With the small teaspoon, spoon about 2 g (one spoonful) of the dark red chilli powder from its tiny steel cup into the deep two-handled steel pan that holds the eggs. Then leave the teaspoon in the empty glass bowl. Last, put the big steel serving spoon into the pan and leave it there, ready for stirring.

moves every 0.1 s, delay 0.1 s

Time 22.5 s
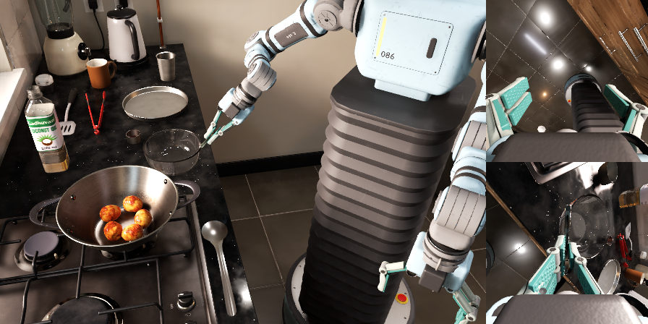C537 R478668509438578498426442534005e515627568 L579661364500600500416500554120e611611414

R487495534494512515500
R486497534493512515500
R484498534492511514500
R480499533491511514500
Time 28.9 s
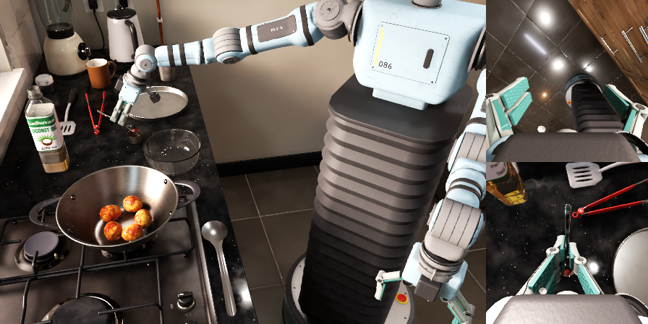C537 R403675540452587503505499600005e490615540 L579668364500600500416500554120e611618414

hold
hold
R503493494500500497500
R505488487500500494500
R506485482499500493500
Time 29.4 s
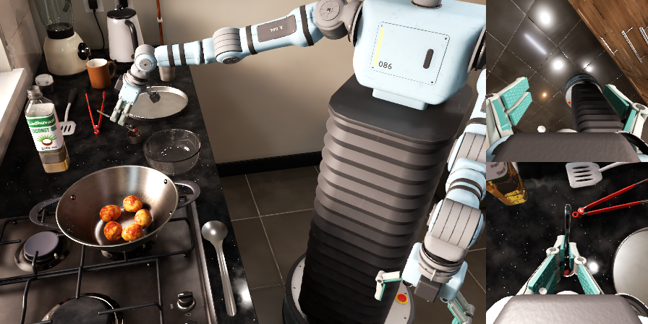C537 R403674539453588503505499600005e490614540 L579668364500600500416500554120e611617414

R507486478499500494500
R509485471499500494500
R510485465499500493500
R511483458499499493500
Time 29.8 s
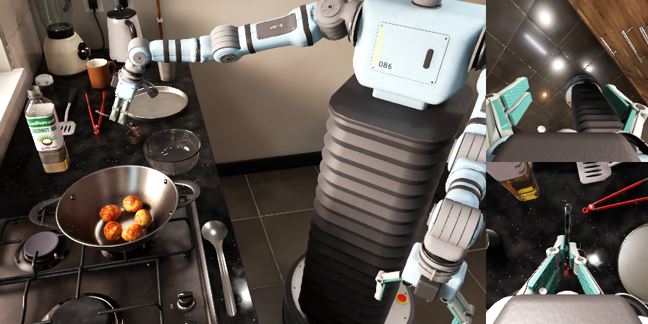C537 R406668531461592503505499600005e489612535 L579668364500600500416500554120e611617414

R511483453499499494500
R512484452500500495500
R512484451499500496500
R513485450499499496500
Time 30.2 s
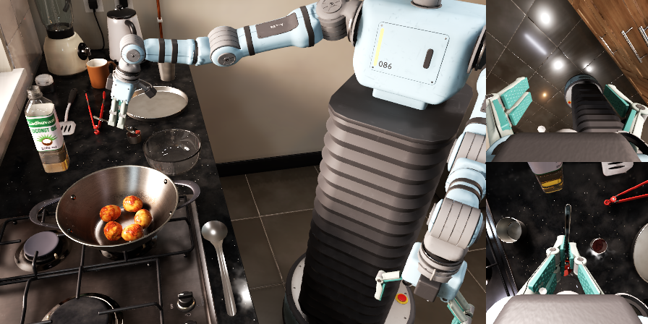C537 R411661513468595502504499600005e488609524 L579668364500600500416500554120e611618414

R513485450
R513486451
R514486451500500499500
R515487451
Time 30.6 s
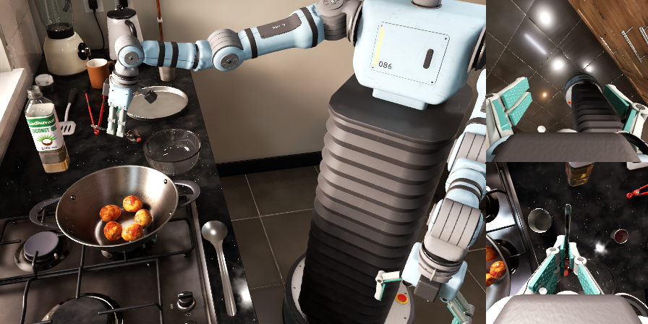C537 R416655493471596502504499600005e489607512 L579668364500600500416500554120e611617414

R515487452499499501500
R515488452499499502500
R515488452499499503500
R514489452500500505500
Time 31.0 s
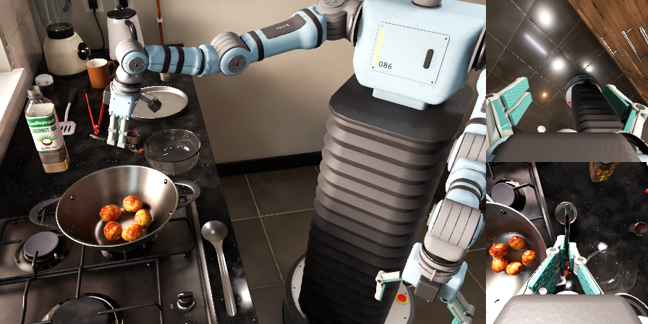C537 R422650473470595501503500600005e493603499 L579668364500600500416500554120e611618414

R513491453500500507500
R512491452501500511500
R510492455501499515500
R506494463501499517500
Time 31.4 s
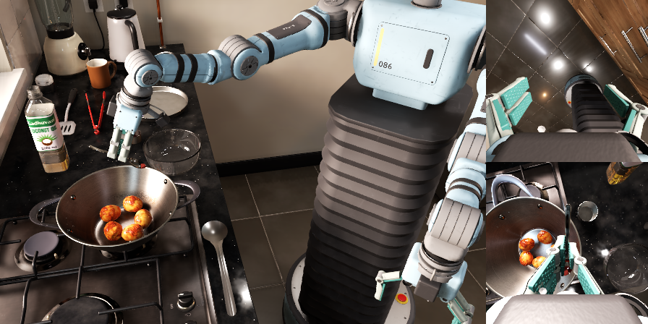C537 R428646453461592502503499600005e499601487 L579668364500600500416500554120e611617414

R503496473501500517500
R500497484501500518500
R500498492501500520500
R499498497501500520500
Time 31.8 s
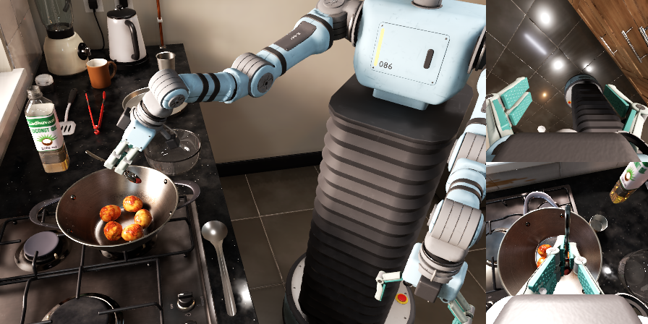C537 R430643441440580503503499600005e507610481 L579668364500600500416500554120e611617414

R499498499502500520500
R499498498502500520500
R499498498502500521500
R499497497501501521500
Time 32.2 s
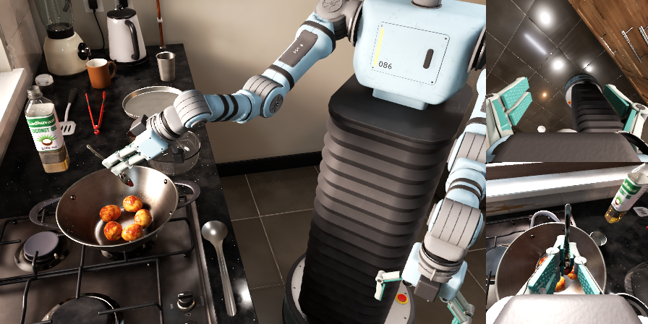C537 R430642439420560504503498600005e513624482 L579668364500600500416500554120e611617414

R499497498501501520500
R500498498502500518500
R500499499502500516500
R500499499501500513500
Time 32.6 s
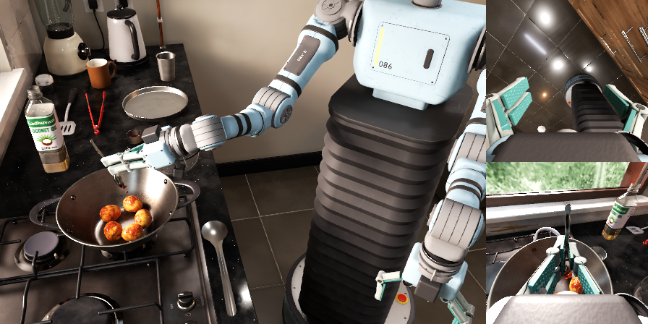C537 R430641438407536505505498600005e519631482 L579668364500600500416500554120e611617414

R500499500501500509500
R500500500
hold
R500499500
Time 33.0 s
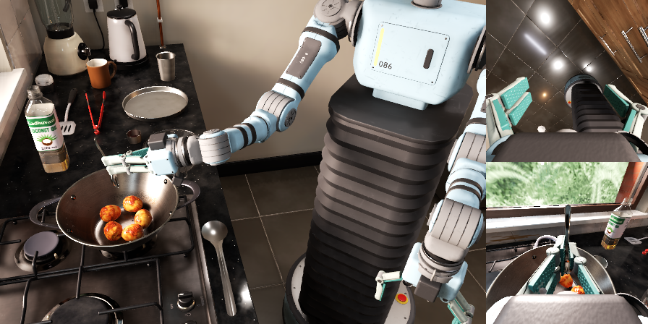C537 R430641438403523505505498600005e521634483 L579668364500600500416500554120e611617414

hold
hold
R497499511499499501500
R494499522
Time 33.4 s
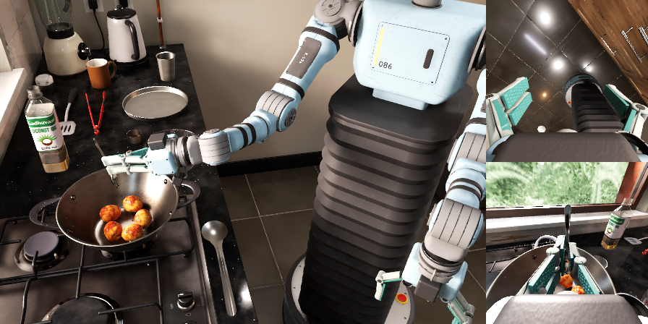C537 R430641437403523505505497600005e521633483 L579668364500600500416500554120e611617414

R490499535
R487498544500499501500 L500499501
R486499552500498501500
R485500556500498501500
